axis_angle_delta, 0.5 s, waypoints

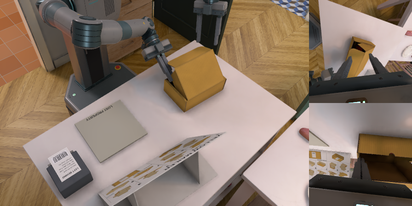R 661 -33 104, 84 -14 -52, 19 98 4, 2. L 676 162 218, 28 -22 -93, 92 34 20, 68. Base. Camera 1186 -677 1021, -42 43 -80, 69 72 3

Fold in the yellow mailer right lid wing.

right position: 0.0 -0.1 0.0; rotation: -0.08 -0.94 -0.34 0.6; gripper: 0.0
left position: -0.5 -8.8 -2.3; rotation: 0.51 0.35 -0.79 33.2
base: 0.0 0.0 0.0
